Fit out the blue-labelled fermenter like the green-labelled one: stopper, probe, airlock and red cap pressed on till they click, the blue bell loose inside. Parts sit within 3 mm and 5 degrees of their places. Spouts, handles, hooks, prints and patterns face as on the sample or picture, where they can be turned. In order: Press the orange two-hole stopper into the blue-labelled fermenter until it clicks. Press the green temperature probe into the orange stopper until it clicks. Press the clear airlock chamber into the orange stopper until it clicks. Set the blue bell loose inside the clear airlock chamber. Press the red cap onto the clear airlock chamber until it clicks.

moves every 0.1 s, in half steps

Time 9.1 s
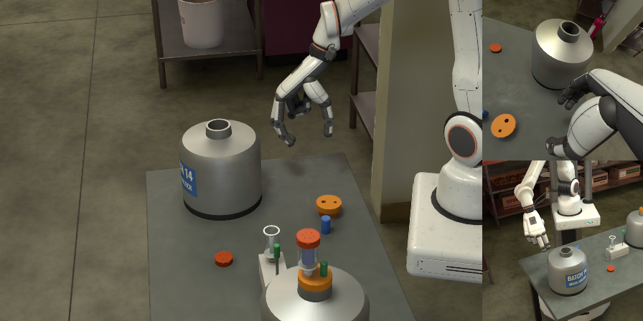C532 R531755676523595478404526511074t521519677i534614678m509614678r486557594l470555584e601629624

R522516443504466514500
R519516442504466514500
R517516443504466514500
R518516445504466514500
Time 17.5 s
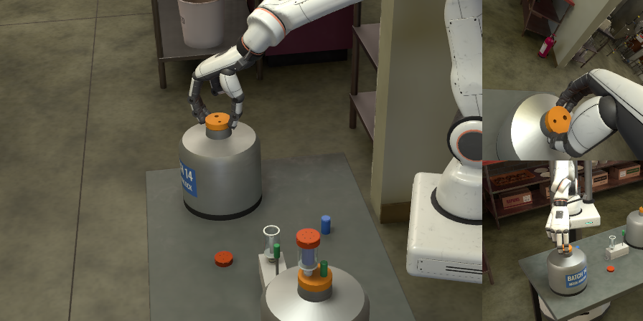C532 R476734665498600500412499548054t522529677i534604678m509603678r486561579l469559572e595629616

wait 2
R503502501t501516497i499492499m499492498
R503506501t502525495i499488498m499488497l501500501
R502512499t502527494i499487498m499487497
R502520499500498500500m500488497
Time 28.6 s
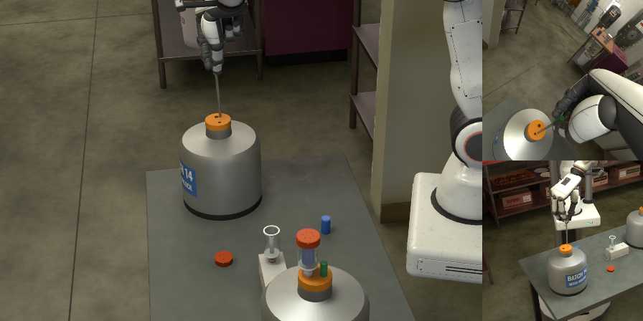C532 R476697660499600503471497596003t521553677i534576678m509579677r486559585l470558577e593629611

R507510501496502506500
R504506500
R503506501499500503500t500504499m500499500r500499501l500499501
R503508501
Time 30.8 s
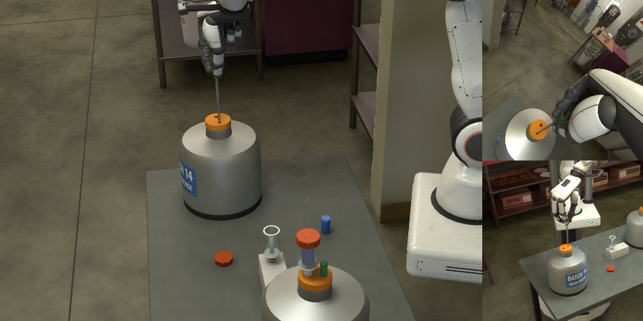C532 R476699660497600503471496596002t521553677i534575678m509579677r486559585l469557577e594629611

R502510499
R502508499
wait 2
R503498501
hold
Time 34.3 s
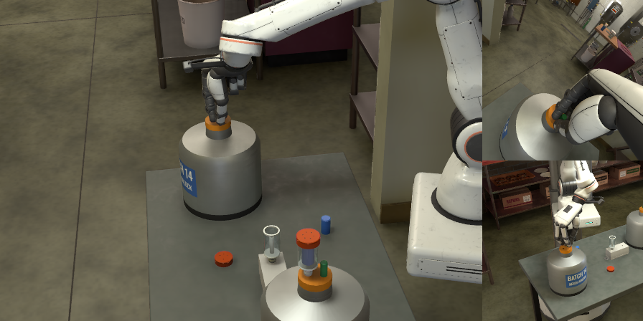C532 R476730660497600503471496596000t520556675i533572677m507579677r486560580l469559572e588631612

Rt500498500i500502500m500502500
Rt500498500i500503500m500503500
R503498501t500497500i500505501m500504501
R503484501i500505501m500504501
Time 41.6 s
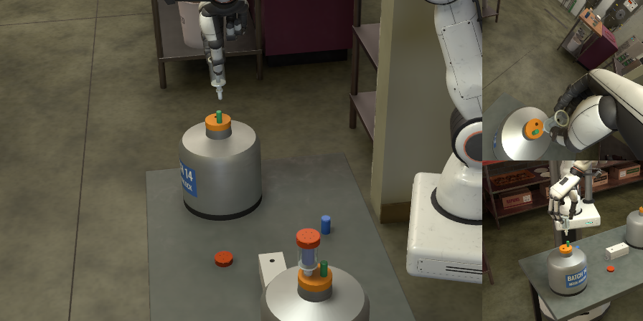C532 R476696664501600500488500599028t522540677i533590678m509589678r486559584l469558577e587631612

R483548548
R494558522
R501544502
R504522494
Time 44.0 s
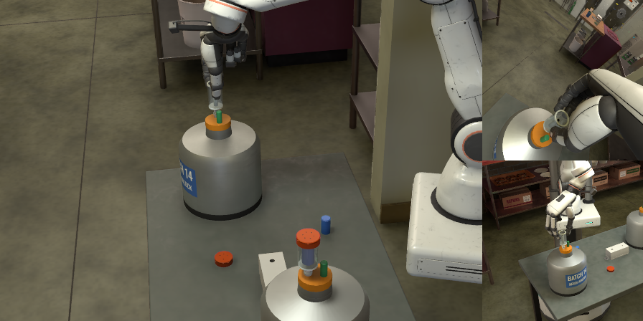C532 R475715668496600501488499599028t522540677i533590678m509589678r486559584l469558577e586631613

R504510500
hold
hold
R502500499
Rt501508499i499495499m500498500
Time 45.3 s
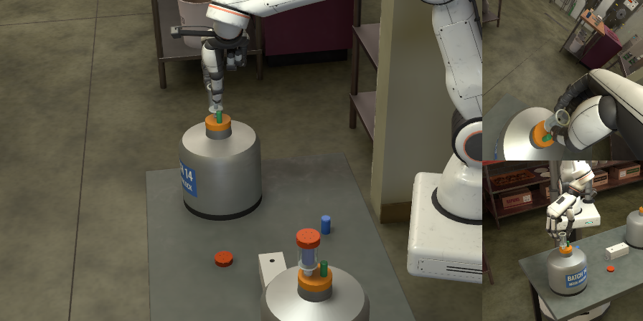C532 R475717668495600501488498599025t521542676i534589678m509587677r486561580l468559572e585631613

hold
R502522499
R502514499t502518495i499490497m500492497
R502508499t501506499i500497499m500497499
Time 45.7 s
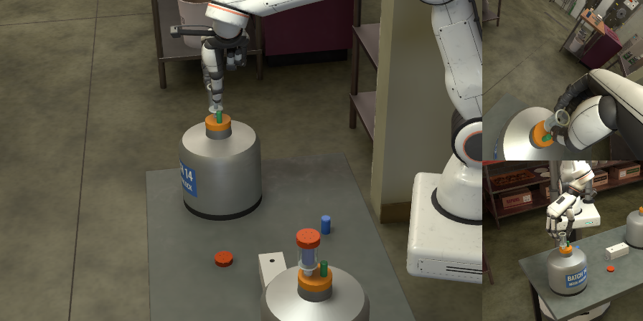C532 R475717668495600501488499599025t521542676i534589678m509587677r486561580l468559572e586632613

R502502499t500499500i500501500m500501500
R502500499t500499500
Rt500498500i499501500m500501500
Rt500498500i500502500m500502500
R502498499t500496500i500505500m500507500r500499502l500499502
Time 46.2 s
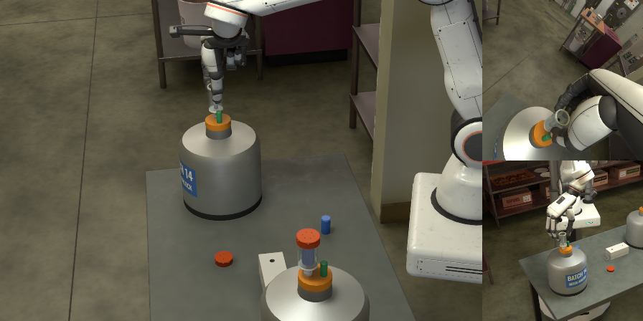C532 R475717668496600501488499599031t521539676i534592678m509590677r486561580l468559572e585632613

R503482501t500496500i500506500m500508500r500498506
R503462501t500499500i500503500m500505500r500498505l501498507
R503446501500502500500r500498509l501499505
R506444500500506500500l502497505
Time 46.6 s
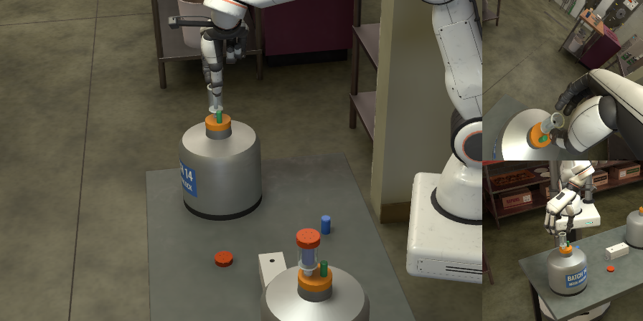C532 R475710668496600501489499599039t521536676i534597678m509597677r486558587l469557578e586631613

R528462495500512500500r500499506l502498504
R554486489500518500500m500499500l501499504
R574522485499522498500r500500502
R583550481499524498500m500499500l500500502
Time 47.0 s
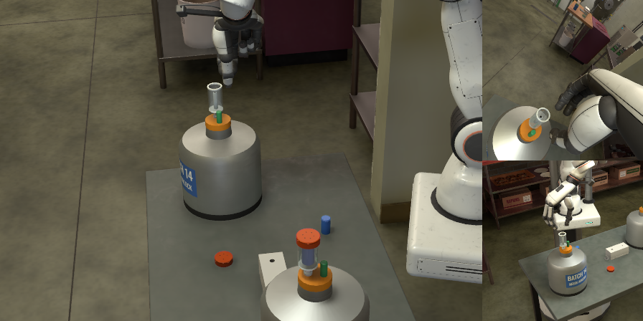C532 R485707666496600501501499600038t521537676i534596678m509596677r486557593l470555583e593629611

R585564480499526498500m500500501r500500501l500500502
R584566478499524498500
R581568475498524496500
R578570470498524496500
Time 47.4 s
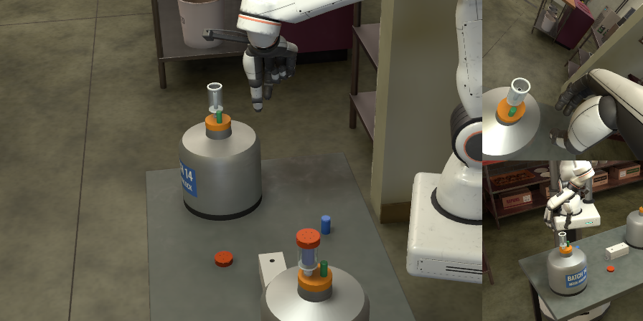C532 R503721661496600501520500598038t521537676i534596678m509596678r486557594l470555585e601628609

R573572461498524496500
R570570456498524496500
R565572449498526496500
R561570444498526496500
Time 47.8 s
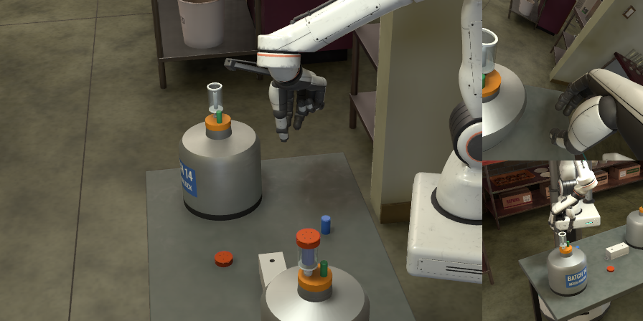C532 R518737651497600501538500592038t521537676i534596678m509596678r486557594l470555585e604627608

R555568438498524496500
R549568436497524497500
R548570432497524497500
R546568433497524497500
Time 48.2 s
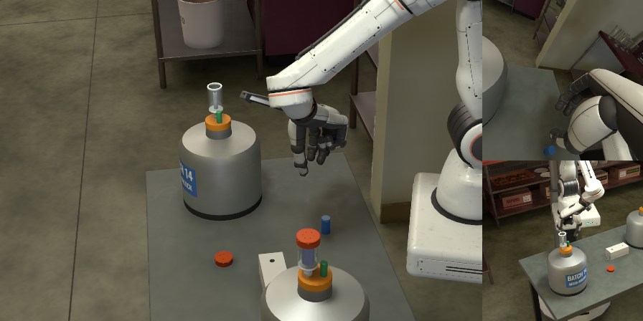C532 R529753637499600501555499584038t521537676i534596678m509596678r486557594l470555585e599628607

R542566439497522497500
R538564450497520499500
R522554469496516500500
R510540487496510500500
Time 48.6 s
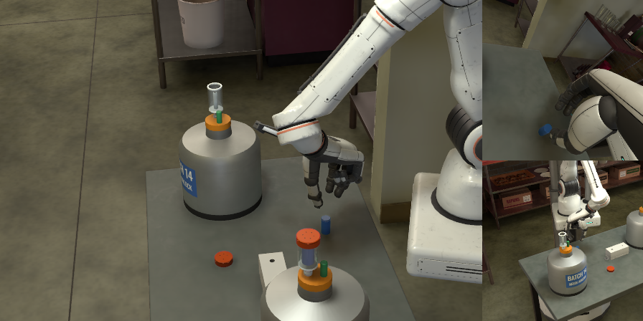C532 R537766626499600501567499574038t521537676i534596678m509596678r486557594l470555585e591630605

R504522498
hold
R501498502497500499500
hold
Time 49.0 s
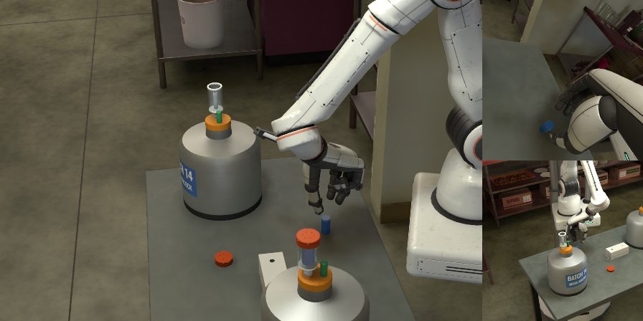C532 R537769626500600500568500573038t521537676i534596678m509596678r486557594l470555585e589630605

R500500500
R500502500t500502500i500498500m500497500
R498514501502500499500t500504500i500496500m500495500
R497526499i500496500
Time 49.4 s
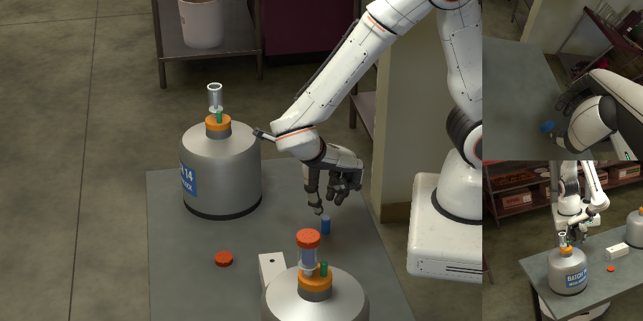C532 R537771626501600500568499573034t521539676i534594678m509594678r486557594l470555585e587631604

R497538499501500497500t500499500i499500500m500499499
R500542500t500502500i500499500m500498499r500500498l501501498
R503536501t500501500i500498500m500498500r500501500l501501500
R503524501t500504500i500496500m500496500r500500501
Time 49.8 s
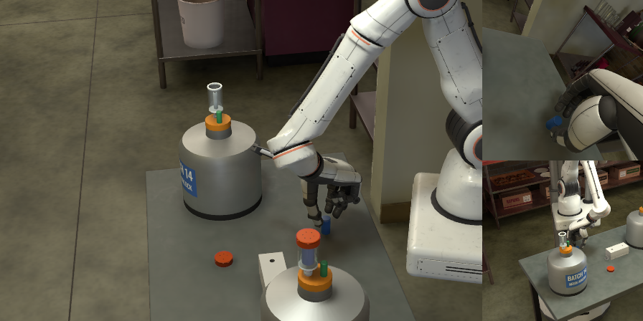C532 R536779625502600501568498573029t521541676i534592678m509590677r486557593l470556584e579634603

R501512502t500504500i500496500m500496500r500500501l500500501
Ri500496500m500496500
Rt500503500i500496500m500496500
Rt500503500i500496500m500496500
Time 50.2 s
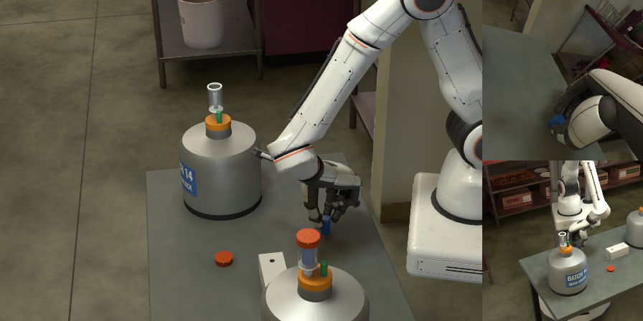C532 R536781626502600501568498573020t521545676i534587678m509585678r486557594l470556585e577635603

R502500499t500503500i500496500m500496500
Rt500503500i500495500m500496500
Rt500499500i500495500m500501500
Rt500501500i500499500m501500500
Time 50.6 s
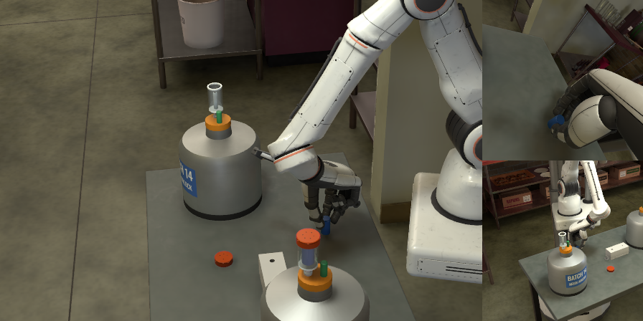C532 R536781625502600501568498573015t522546677i534582678m509582678r486557594l470556585e577635603

Rt500505499m500498499r500500498l500500498
Rr500500496l500500496
Ri499498499r500500496
Rr500500496l501501497
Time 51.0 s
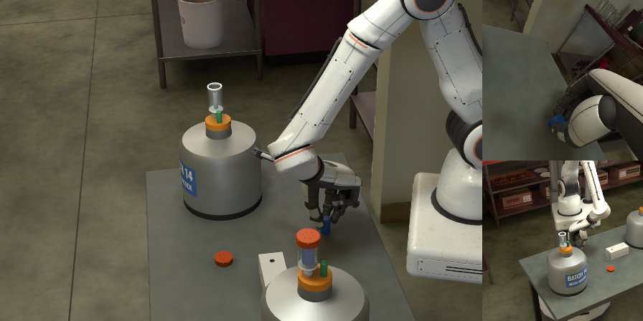C532 R536781625502600501568498573015t522547677i534583678m509583678r486557590l469556581e577635603

R499500503r500501497l501501497
Rr500501497
hold
hold
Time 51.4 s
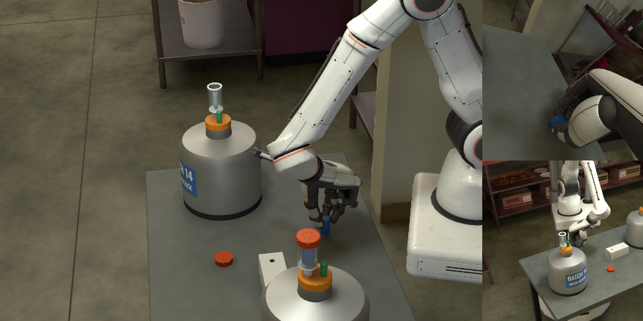C532 R536781626502600501568498573014t521547677i533583678m509583678r486558587l470557578e577635603

R501482502
R501462502
R503438501
R503420501500498500500
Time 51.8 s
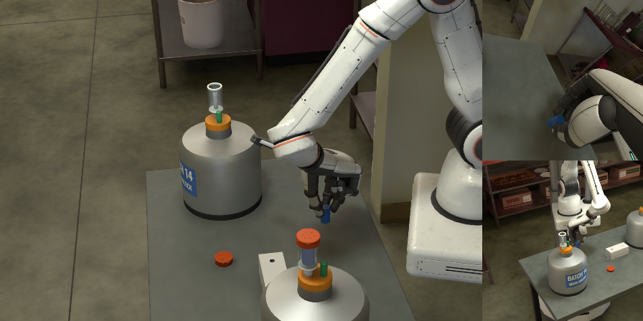C532 R536771626502600501568498573014t521547677i533583678m509583678r486558587l470557578e584632604

R500408500500496500500r499501499
R498402501500496500500t500505499m500497499r499501498l500500499
R492400506500496500500l500501498
R484402513502496499500r500501498
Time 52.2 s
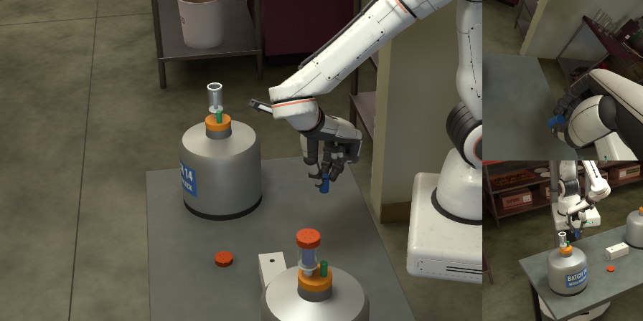C532 R535749627501600500565499576014t521547677i533583678m509582678r486559585l469557577e600628606

R470408521501496497500
R458414528501496497500
R448422537502496499500
R443428541500496500500
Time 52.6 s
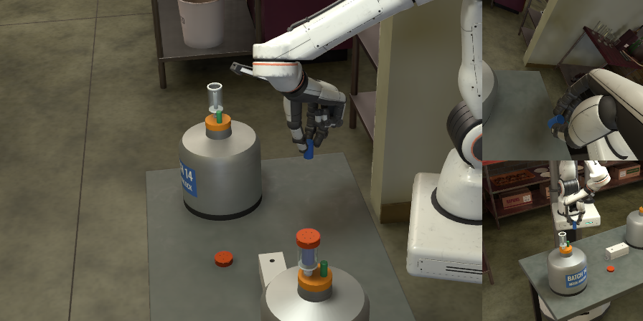C532 R525730633501600500563499578014t521547677i533583678m509582678r486559584l469558576e603627607

R436434544500496500500
R433440547502496499500
R429444549502496499500
R428448550503496501500
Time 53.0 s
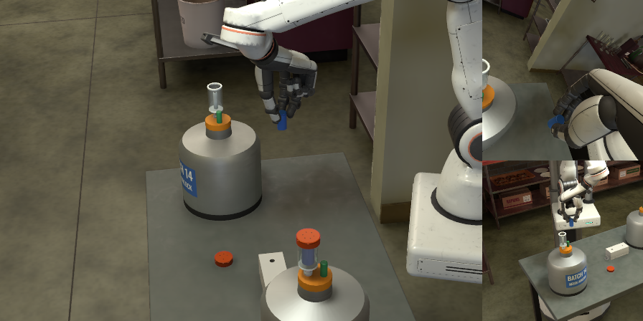C532 R510717643502600500561498579014t521547677i533583678m509582678r486559584l469558576e595629608

R426448552501496502500
R426450552501496502500
R426452552503496501500
R425452553503494501500
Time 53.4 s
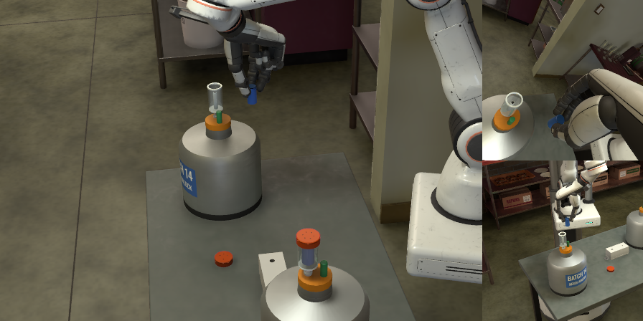C532 R494706654503600501558498581014t521547677i533583678m509582678r486559584l469558576e581633611

R425452553501494502500
R426456552
R430462551501496502500
R438472543501496502500
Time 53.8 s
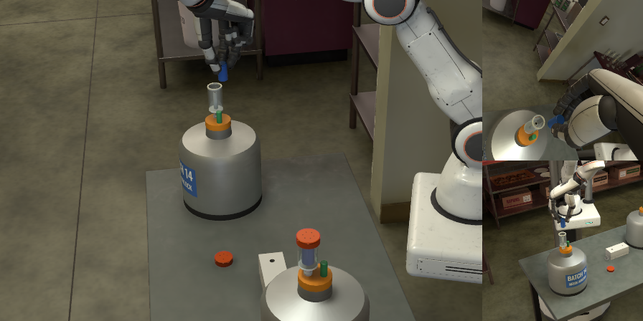C532 R478697665503600500556498583014t521547677i533583678m509582678r486559584l469558576e565642616

R460494528502496504500
R484516513
R497516503
hold
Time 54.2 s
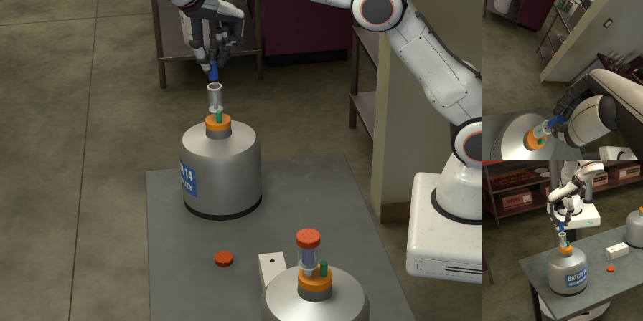C532 R474699668502600501555498583014t521547677i533583678m509582678r486559584l469558576e560646618

hold
R503500501
R503502501
R504510500
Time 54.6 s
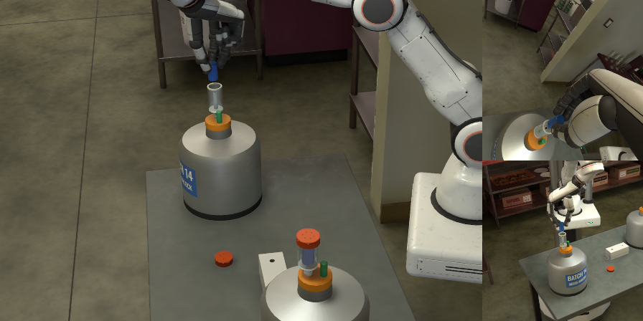C532 R474699668502600501555498584014t521547677i533583678m509582678r486559584l469558576e560645617

R506520498498500501500
R506520498
R504514500
R503510501
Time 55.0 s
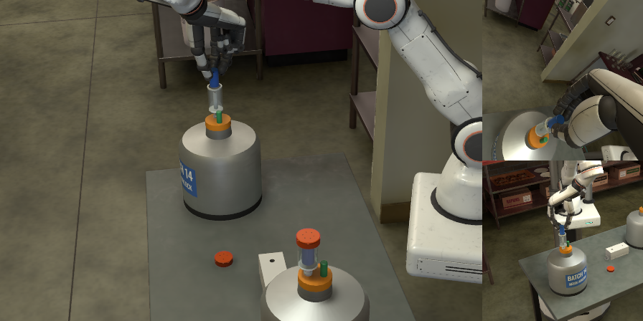C532 R475703668501600500555499584014t521547677i533583678m509582678r486559584l469558576e561645617

R503510501
R502514499
R502516499
R502518499
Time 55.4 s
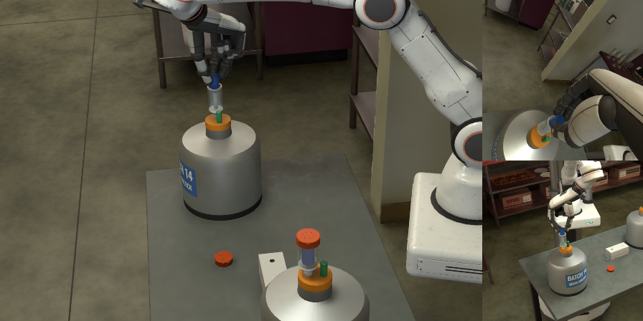C532 R475707668501600500555499584014t521547677i533583678m509582678r486559584l469558576e561645617

R503518501
R503510501
hold
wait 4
R504496498
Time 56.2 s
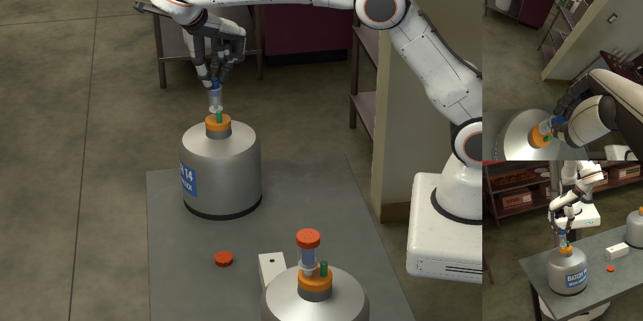C532 R475709668501600500555499584014t521547677i533583678m509582678r486559584l469558576e561645617

hold
R504498500
hold
hold
Rt500503500i500499500m500499500
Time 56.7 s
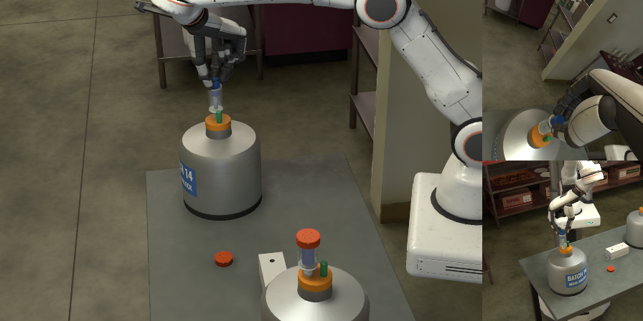C532 R475709668501600500555499584014t521547677i533583678m509582678r486559584l469558576e562644617

Rt500499500i500499500m500499500
Ri500501500m500501500
Rt500498500i500502500m500502500
Rt500498500i500503500m500503500
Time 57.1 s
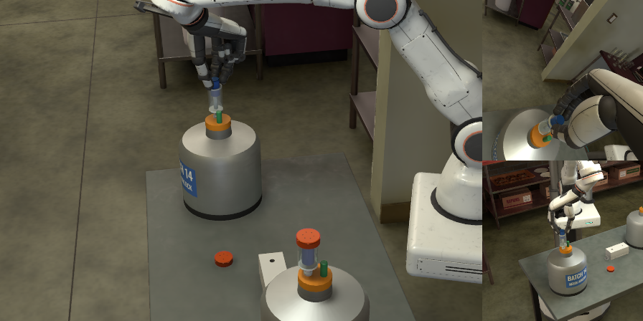C532 R475709668501600500555499584017t521545677i534584678m509584678r486559584l469558576e562644617

Rt500497500i500503500m500503500
Rt500496500i500506500m500506500r500500503l500499502
Rt500498500l501497504
Rm500504500l501498504
